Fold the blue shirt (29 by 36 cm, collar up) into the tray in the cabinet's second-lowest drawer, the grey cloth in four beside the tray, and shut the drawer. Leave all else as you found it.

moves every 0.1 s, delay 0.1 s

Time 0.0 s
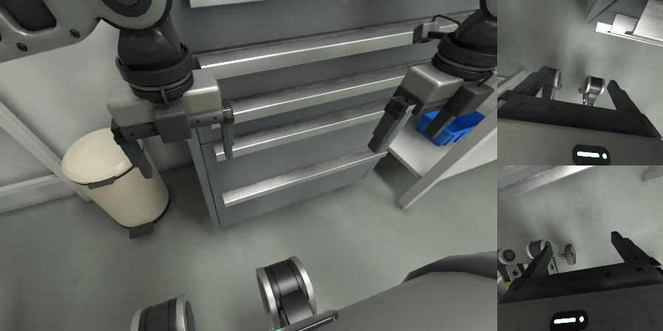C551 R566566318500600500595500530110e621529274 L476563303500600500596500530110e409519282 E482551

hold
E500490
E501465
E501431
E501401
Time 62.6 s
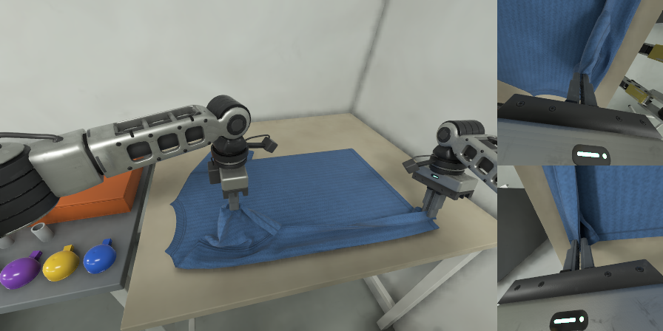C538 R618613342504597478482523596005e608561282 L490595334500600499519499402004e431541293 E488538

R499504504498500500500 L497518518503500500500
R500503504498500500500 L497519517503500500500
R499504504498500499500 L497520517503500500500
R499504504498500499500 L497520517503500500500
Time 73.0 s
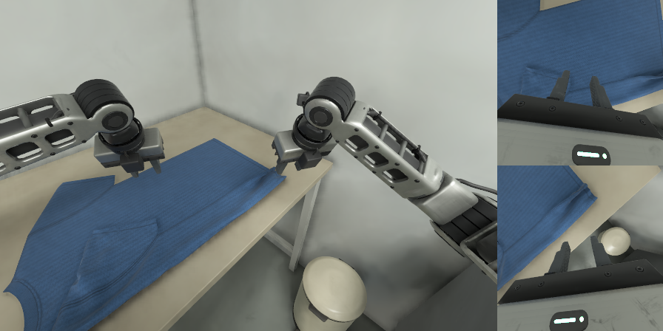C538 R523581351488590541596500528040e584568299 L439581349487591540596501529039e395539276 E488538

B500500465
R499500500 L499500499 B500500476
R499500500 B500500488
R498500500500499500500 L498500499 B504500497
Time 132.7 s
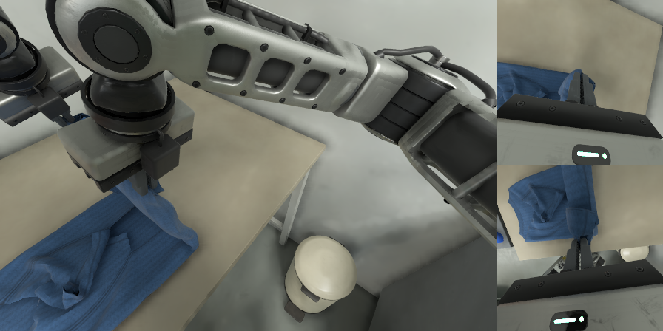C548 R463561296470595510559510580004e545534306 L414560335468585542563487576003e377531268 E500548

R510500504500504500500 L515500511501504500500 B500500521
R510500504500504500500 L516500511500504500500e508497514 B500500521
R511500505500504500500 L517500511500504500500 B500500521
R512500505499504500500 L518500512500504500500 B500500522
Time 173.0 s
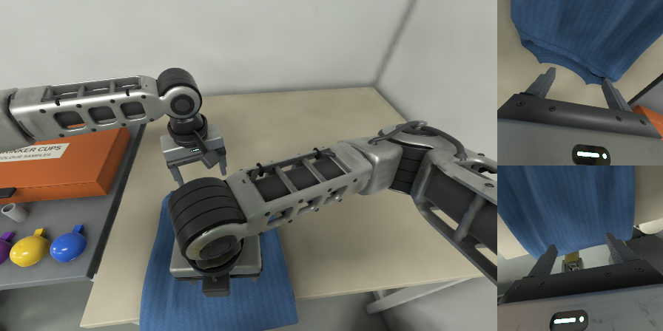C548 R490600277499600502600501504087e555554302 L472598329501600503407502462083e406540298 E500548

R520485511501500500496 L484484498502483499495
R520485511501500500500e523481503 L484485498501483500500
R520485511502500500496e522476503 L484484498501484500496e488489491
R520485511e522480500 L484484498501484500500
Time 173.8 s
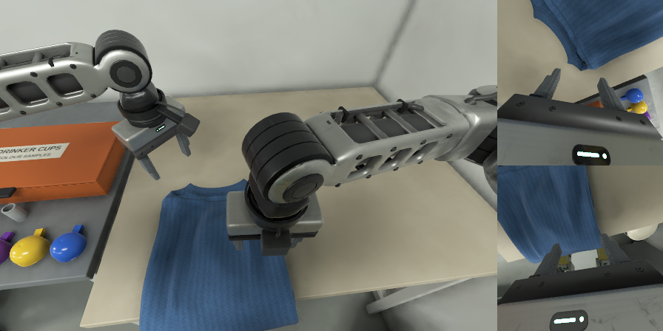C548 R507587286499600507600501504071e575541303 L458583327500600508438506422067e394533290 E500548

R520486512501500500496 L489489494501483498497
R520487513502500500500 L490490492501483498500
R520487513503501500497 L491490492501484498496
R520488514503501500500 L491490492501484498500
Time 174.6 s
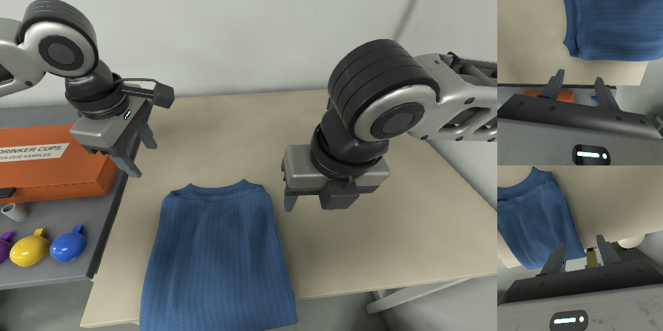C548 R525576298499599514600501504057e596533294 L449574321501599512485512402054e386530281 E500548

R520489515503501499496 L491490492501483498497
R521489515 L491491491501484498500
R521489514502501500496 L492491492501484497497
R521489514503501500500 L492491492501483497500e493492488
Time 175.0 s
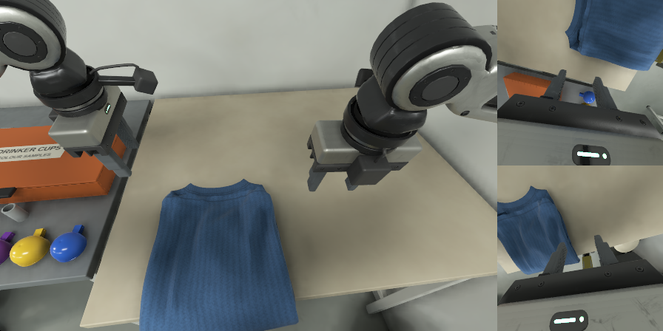C548 R534571304499598517600500502049e604531288 L445570317501599514510514402048e382529277 E500548

R520490515503500500497 L491491492501483498497e493494489
R520490515503500500500 L491490492501484498500e494498490
R519490514503501500500 L491491493500485498500e494498490
R517491512503501500500 L492493493500486498500e496495491
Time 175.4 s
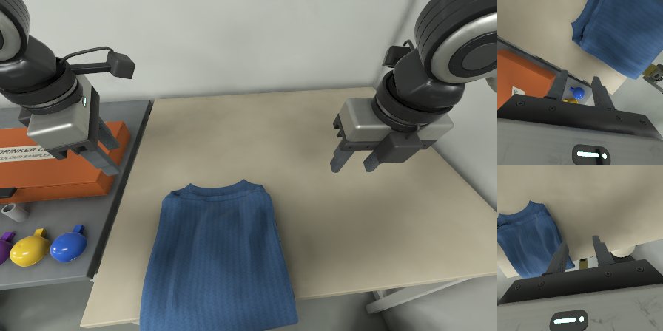C548 R543567310499598522600501502046e611530281 L441566314501599516535515408045e379527272 E500548

R515492511502500500495 L493493494501487498496e497496492
R514492509502500499500 L495493495501489499500
R512494508 L495495495500491499500
R509496507501501500500 L496496496500493499500
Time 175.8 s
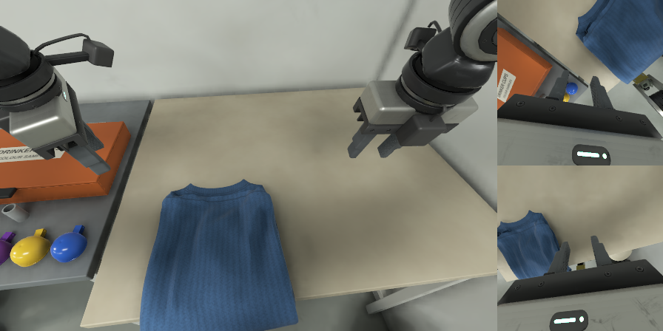C548 R549563314499597525600500501041e614528276 L438563312500599517550515415041e377525268 E500548

R507496505 L497497497500494499500
R504498503501500500500 L498498499
hold
R500500500
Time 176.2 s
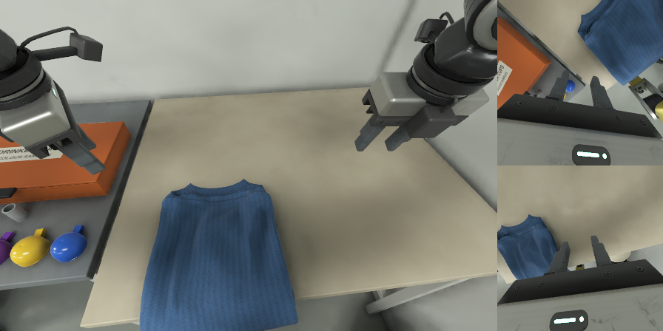C548 R552562316500597526600500501041e616528274 L437562311500599517558514420041e376525267 E500548

hold
E501501
E511514
E526532
E534543
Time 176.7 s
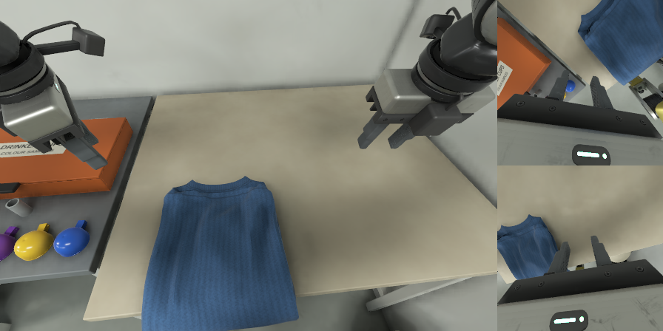C550 R554561315500597526600500499041e617528272 L439561312501599517556514418041e377525270 E501550

E529536
hold
hold
hold
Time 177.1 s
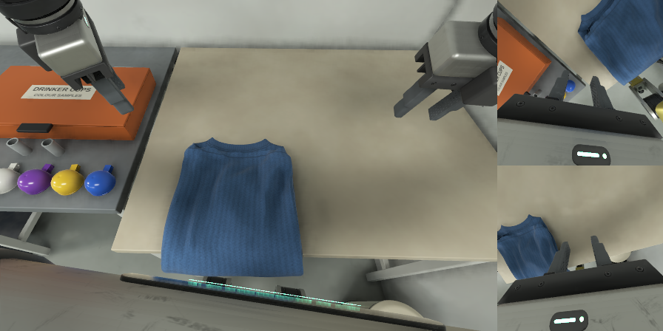C558 R563559311503597526599500487041e621525260 L449559321502599517546514412041e382522285 E508558

hold
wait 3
B500500494
B499500483
B499500468
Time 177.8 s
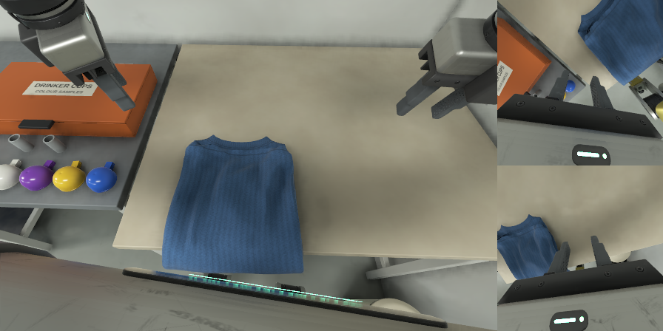C558 R564559310503597526599500487041e621525260 L449559321503599517546514412041e383522286 E508558

R501500499 B499500455
L501500500 B498500444
R501500500500501500500 B498500435
B498500429
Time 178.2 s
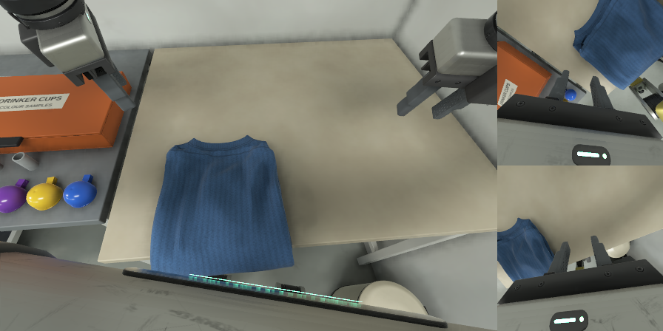C558 R564559310503597526599500487041e621525259 L449559321503599517546514412041e383522286 E508558

B497500427
B497500429
R500500499 B498500432
L500500500 B498501439
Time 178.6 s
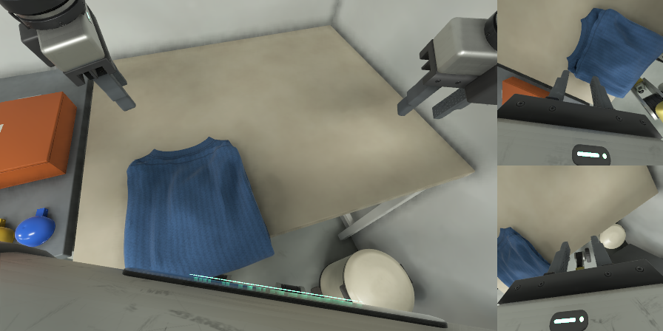C558 R564559310504597526599500486041e621525260 L449559321502599517546514412041e383522286 E508558

B498500448
R499500500 B499500460
B499500473
B499500488
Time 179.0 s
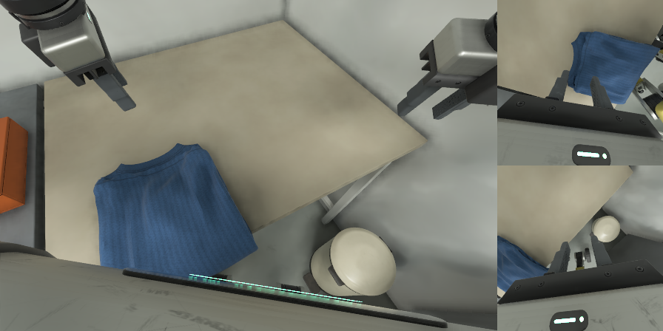C558 R564559310504597526599500486041e621525260 L449559321502599517546514412041e383522286 E508558

R498500501500499500500 L498500499 B494500498
B482500501
B466500501
L500499498501500500500 B453500500
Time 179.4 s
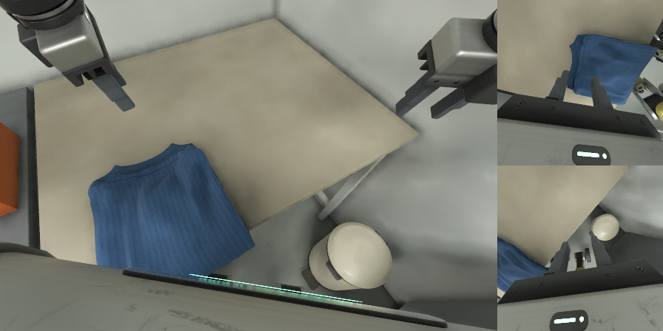C558 R563559310503597526599500487041e621525259 L449559321502599516546513412041e382522285 E508558

L500499498 B445500500
R500499499 B442500499
B444500500
B452500500
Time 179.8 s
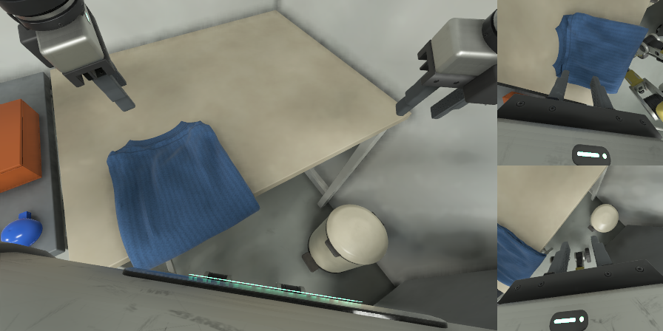C558 R563559310503597526599500487041e621525260 L449559321502598517546514412041e382522286 E508558

B464500500
B478500500
B492500501
B498500509
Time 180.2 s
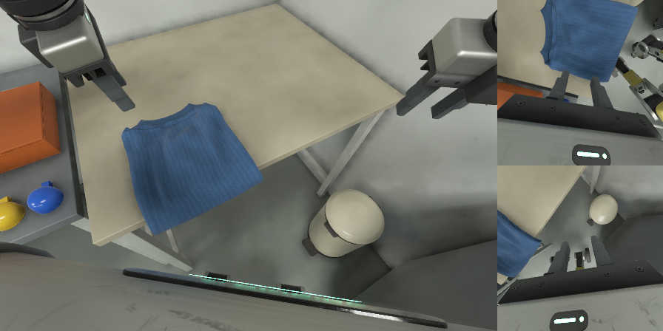C558 R563558311503596526599500487041e621525260 L449559321502598518546514412041e382522286 E508558

B496500521
B491500535
B486500547
R499500500 L499500499 B483499557
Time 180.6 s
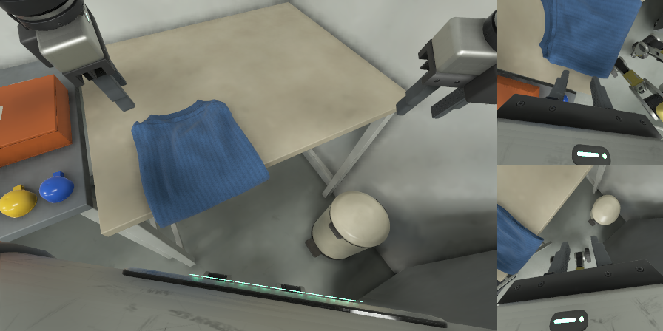C558 R563559310503597526599500487041e621525260 L449559321502598517546514412041e382522286 E508558

B481499565
L499500499 B480499571
B479499574
L500500500500499500500 B478498575
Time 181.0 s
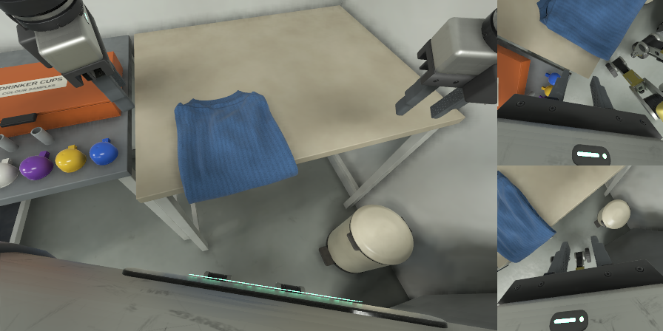C558 R563559311503597526599500487041e621525260 L449559321502598517546514412041e382522285 E508558

R500500500 B479498574
B480499570
B482499563
B485499554
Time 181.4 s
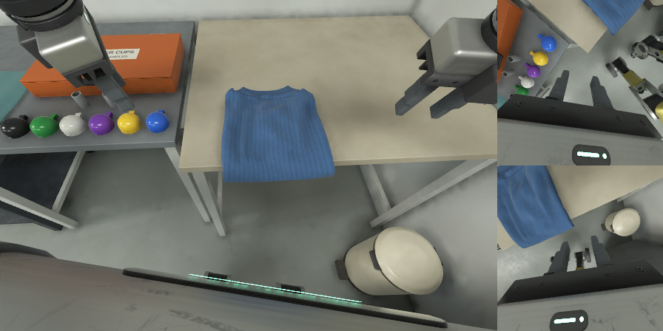C558 R563559311503597526599500487041e620525260 L449559321502598517547514413041e382522286 E508558

B488499544
B491500532
R501500500 B495500519
L501500501500501500500 B497500507
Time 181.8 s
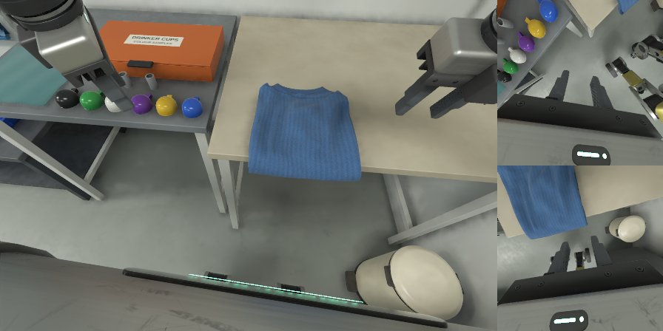C558 R563559311503597526599500487041e621525260 L449559321502598517547514413041e382522286 E508558

B494500500
R501500499 B486500499
B476500500
B466500501
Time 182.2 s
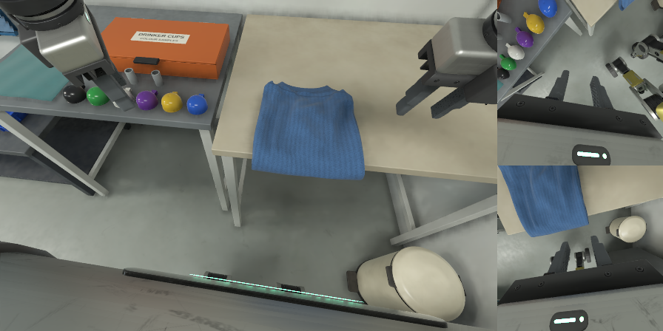C558 R564559310503597526599500487041e621525259 L449559321503598517546514412041e382522285 E508558

B458500500
B451500500
B445500500
B440500501
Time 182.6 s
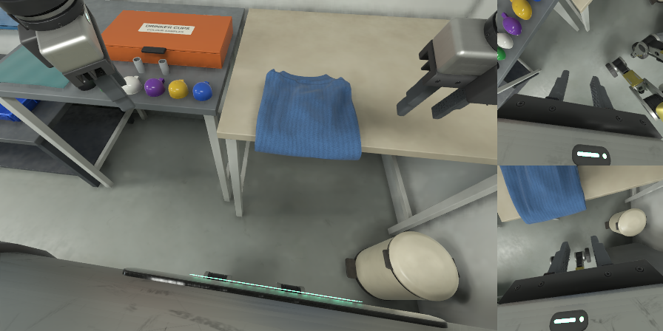C558 R564559310503597526599500487041e621525259 L449559321503598517546514412041e382522286 E508558

B436500501
B433500500
R500500500 B431500500
B431500500
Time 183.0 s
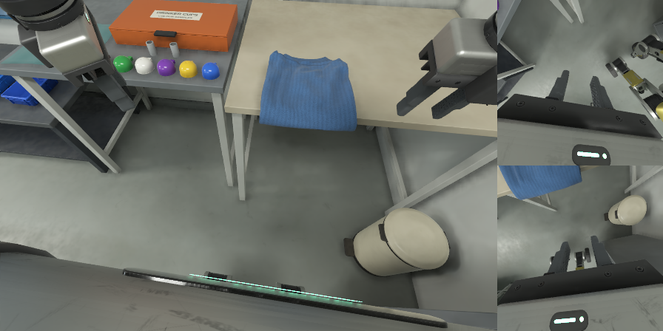C558 R564559310503597526599500487041e621525259 L449559321503598517546514412041e382522286 E508558

B432500501
B434500501
B438500500
B443500500
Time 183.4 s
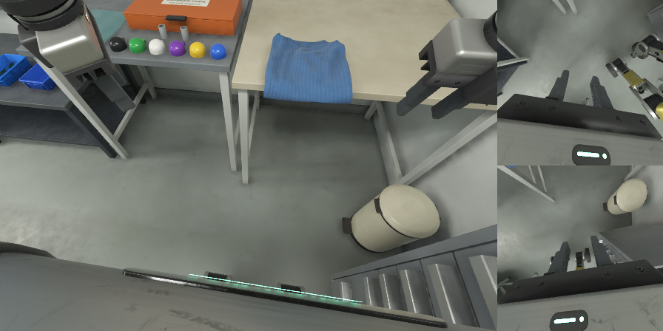C558 R564559310503597526599500487041e621525260 L449559321503598517546514412041e382522286 E508558

B449500500
B456500500
B463500500
B471500500
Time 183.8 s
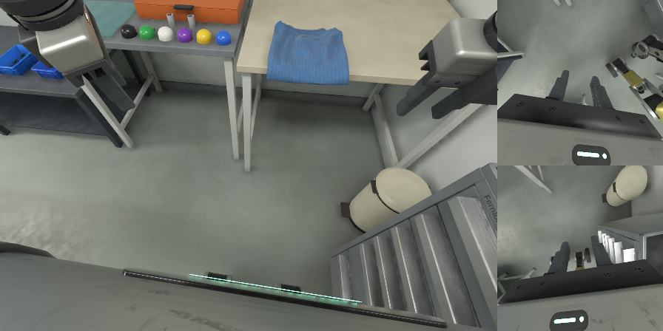C558 R564559310503596526599500487041e621525260 L449559321503598518546514412041e382522286 E508558

B480500500
B490500500
B498500499
B501500494
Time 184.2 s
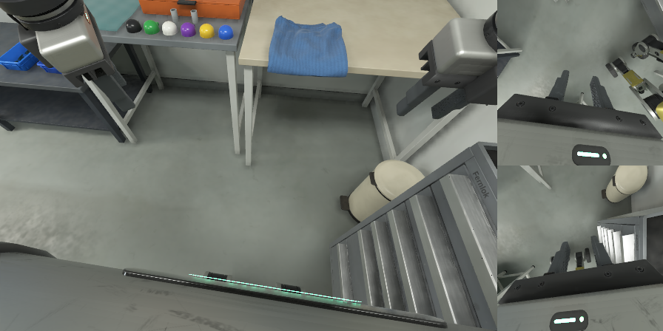C558 R564558310503596526599500487041e621525260 L449559321503598518546514412041e382522286 E508558

B500500487
B499500479
B500500472
L501500500 B500500465
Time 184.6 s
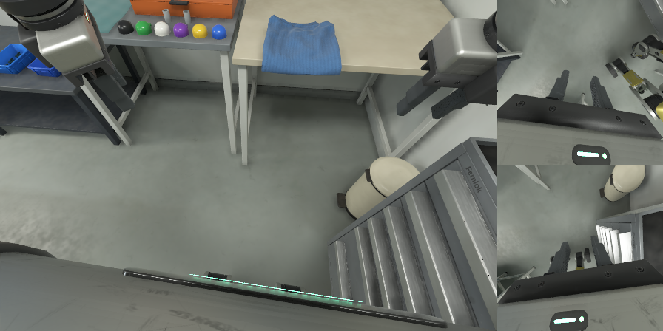C558 R564559310503597526599500487041e621525260 L449559321503598517546514412041e382522286 E508558

B500500459
R501500499 L501500500 B499500453
B500500447
R500500500500501500500 B500500441
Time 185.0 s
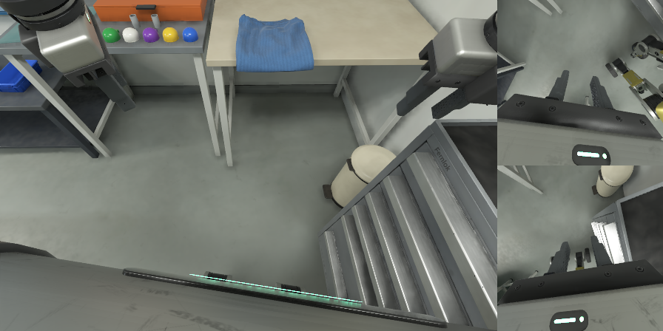C558 R564559310503597526599500487041e622525257 L449559321503598517546514412041e384522288 E508558

B500500436
R500500500 B500500432
B500500428
B500500425
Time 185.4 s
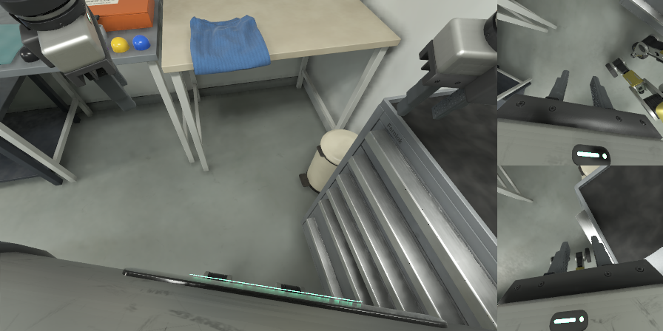C558 R564559310504597526599500486041e621525260 L449559321503598517546514412041e383522286 E508558

B500500422
B500500419
R501500499 B500500417
B500500417
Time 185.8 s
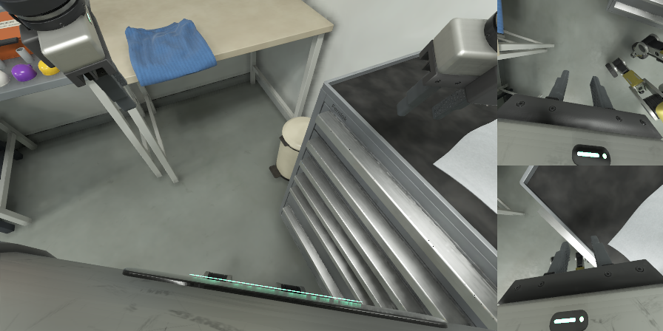C558 R564559310504597526599500486041e621525259 L449559321503598517546514412041e383522286 E508558

R500500500 B500500417
B500500416
B500500417
L501500500 B500500418
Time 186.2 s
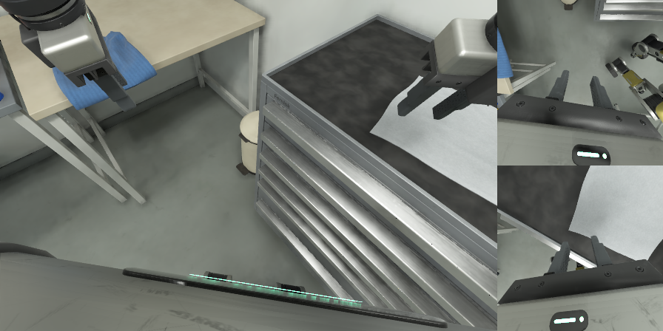C558 R564559310503597526599500486041e621525259 L449559321503598517546514412041e383522286 E508558

B500500420
B500500423
B500500427
B500500430
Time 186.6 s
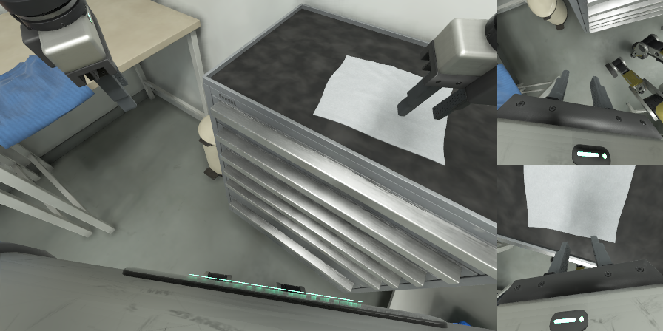C558 R564559310503597526599500486041e621525259 L449559321503598517546514412041e383522286 E508558

B500500434
B500500439
L499500500 B500500445
B500500450
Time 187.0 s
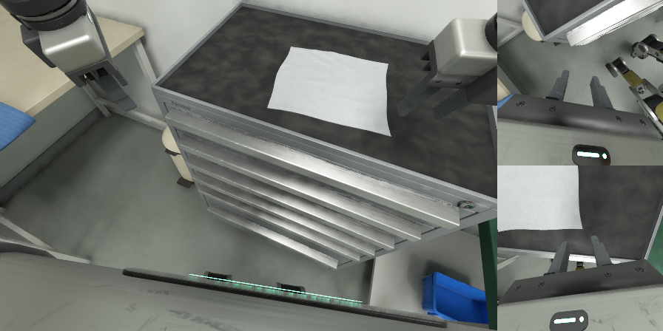C558 R564559310503597526599500486041e621525259 L449559321502598517546514412041e383522286 E508558

R499500500 B500500456
B500500462
B500500469
B500500476
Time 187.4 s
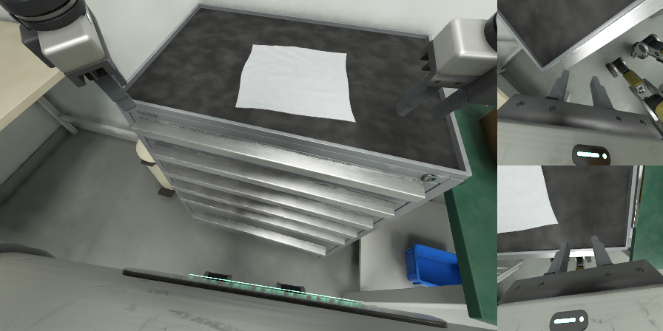C558 R564559310503597526599500486041e621525259 L449559321502598517546514412041e382522286 E508558

B500500483
R499500501500499500500 L499500499 B500500490
hold
hold
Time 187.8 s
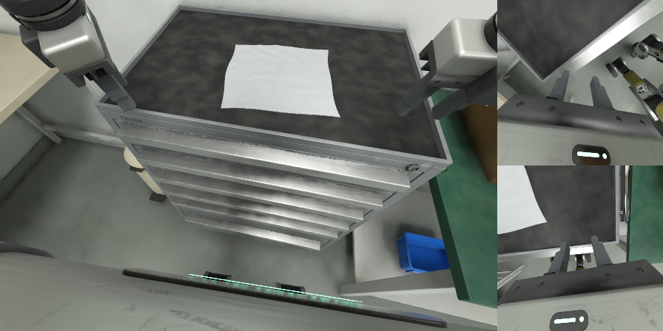C558 R564559310503597526599500487041e621525260 L449559321502598517546514412041e382522286 E508558

hold
hold
hold
R500497500e500497500 L500497500e500497500
R500490500e500490500 L500490500e500490500
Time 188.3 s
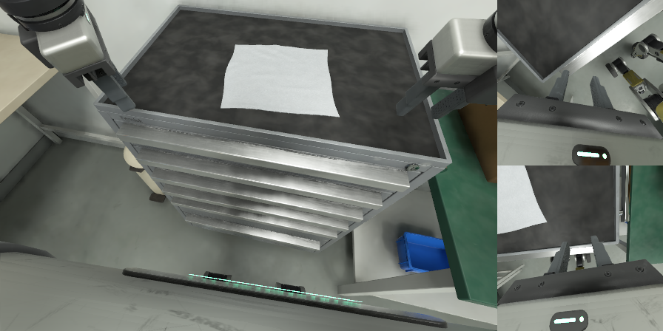C558 R564559310503597526599500487041e621525260 L449559321503598517546514412041e382522286 E508558

R500481500e500482500 L500481500e500482500
R500475500e500478501 L500476500e501479501
R500475500e500477501 L500475500e501478501
R500477500e500478500 L500477500e500478500
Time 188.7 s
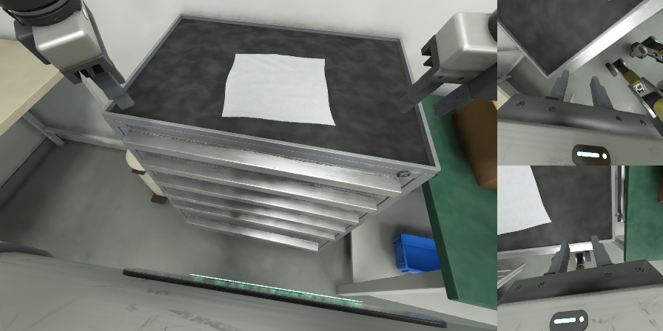C558 R563557311503596526599500487041e621526260 L449557321503598517546514412041e382523286 E508558

R500480500e500480500 L500480500e500479500
R500486500e501482499 L500486500e499481499
hold
hold
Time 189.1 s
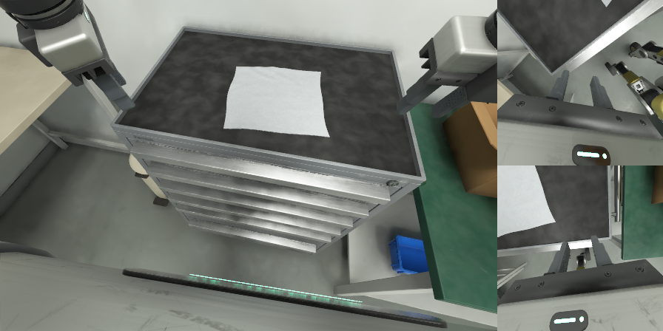C558 R563559311503596526599500487041e621526260 L449559321503598517546514412041e382523286 E508558

hold
hold
hold
L500499500 E499497
E494479
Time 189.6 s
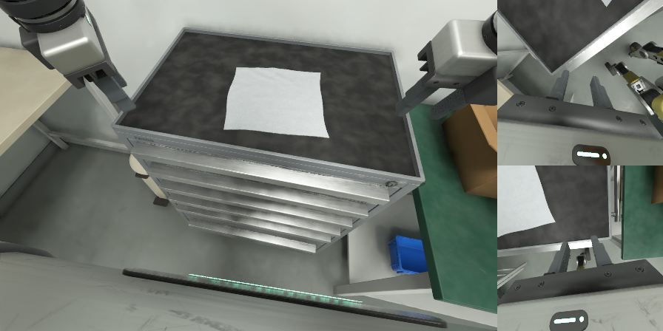C558 R563559310503597526599500487041e621525260 L449559321503598517546514412041e382522286 E508558

E487454
E481434
E481433
E487453
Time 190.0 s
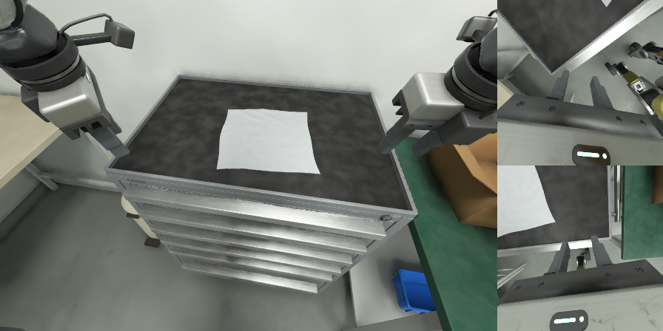C547 R559562311502597526600500492041e619529264 L444563315502598517551514415041e379526276 E505547

hold
hold
hold
hold
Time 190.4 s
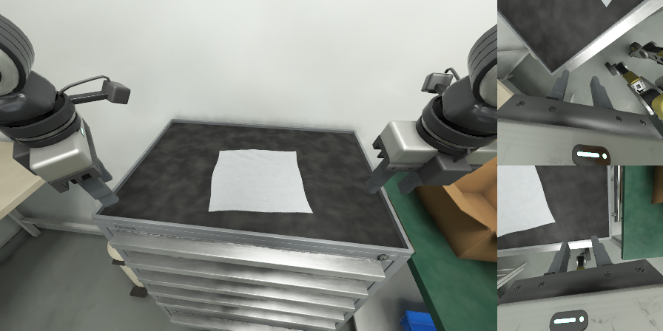C540 R556565312501597526600500496041e618531266 L441565312501598518553514417041e378528271 E503540

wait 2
R499501503500497500500 L502501503500501500500
R497502506499495499500 L505503506499502500500
R495504509498492499500 L507505510499503500500
R494505511498490499500 L508505513499504501500
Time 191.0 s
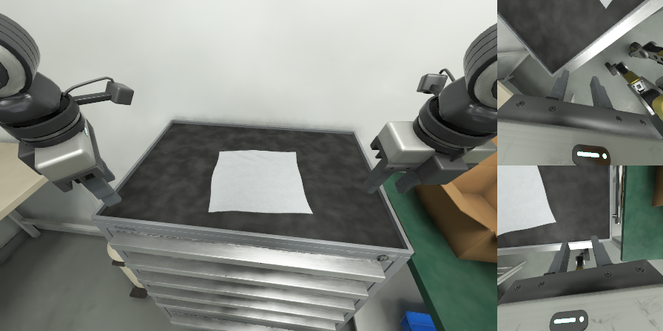C540 R556565313500597526600500500041e617532267 L442566313501599517552514416041e379529273 E503540

R493506513498488498500 L510506515498505501500
R493507515498486498500 L512507516498506501500
R492507517498485498500 L513508518498506500500
R491507517498484498500 L514508519498506500500
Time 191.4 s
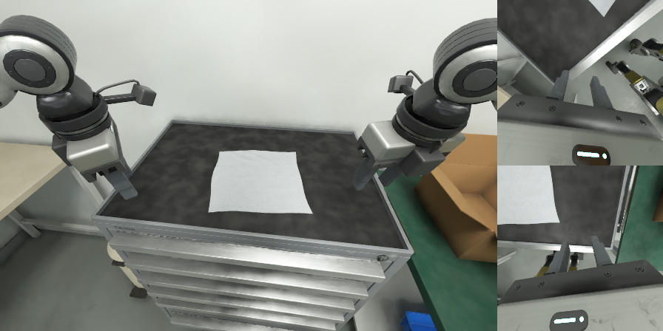C540 R553568319498597522598498518041e614533272 L447568319501599514546512412041e383529279 E503540

R491508517498484498500 L514508519498506501500
R491508517498484498500 L513508519499507501500
R491507517497484498500 L513508519499507500500
R491507517497484498500 L513507519498506500500
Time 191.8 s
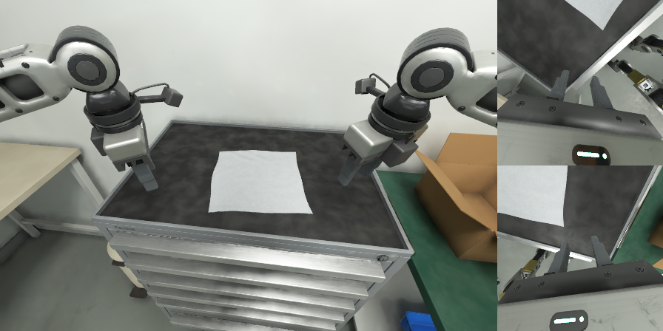C540 R549571325497598519592496538041e609534278 L452571326501599511538510408041e390531287 E503540

R492507517498484498500 L513507519498506501500
R492507517498484498500 L514508519498506501500
R492508517498484498500 L514508519498507501500
R491508517498484498500 L513508519498507500500e517500513
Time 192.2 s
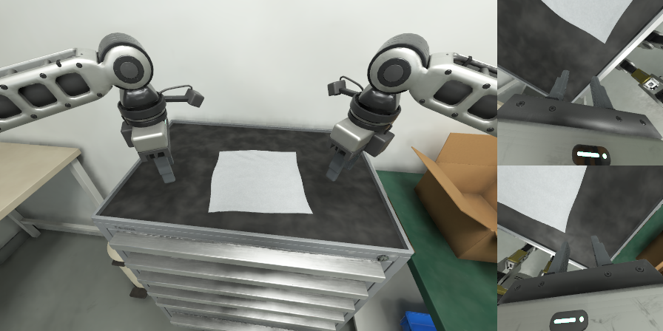C540 R545574334496599513578496562041e603535284 L459575336501600507528507404041e397532294 E503540

R491507517498484498500 L513508519499506500500e518498513
R492507517498484498500 L513508519499506501500
R492507517498484498500 L513507519498507501500
R492508517497484498500 L513508519498507501500
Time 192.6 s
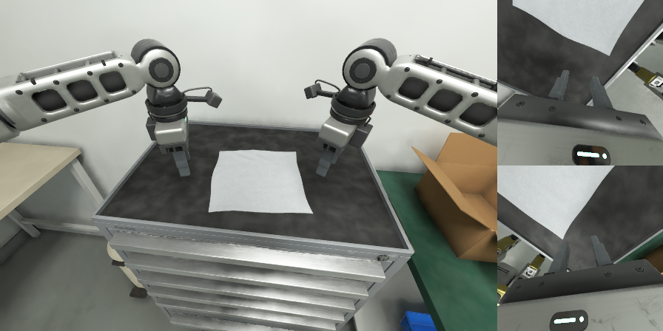C540 R542577341496600508561496579041e596536289 L464579344501600504518504402041e406532299 E503540

R492507518497484498500 L513509518498506500500
R492507518498484498500e480495511 L513510517499506500500
R492508517498484498500e479497510 L512512516499506501500
R491509516498484498500e478501509 L511514514499505501500
